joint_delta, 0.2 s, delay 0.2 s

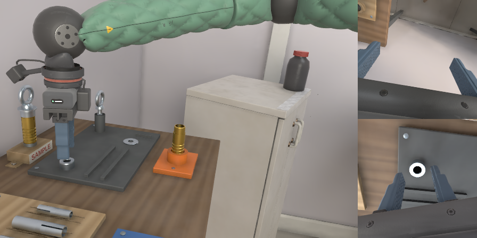R joints 96 55 -106 96 -88 78 23, 819 -372 43, 0 0 -100, 31 -95 0, 42. L joints 96 39 -87 89 94 -97 51, 867 189 238, 0 0 -100, 0 100 0, 110. Torso joints 558. Base. Camera 544 116 302, 12 -94 -33, -98 -16 9

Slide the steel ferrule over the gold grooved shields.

R490499499498493490501500 L500500500499500500499500 B500500500
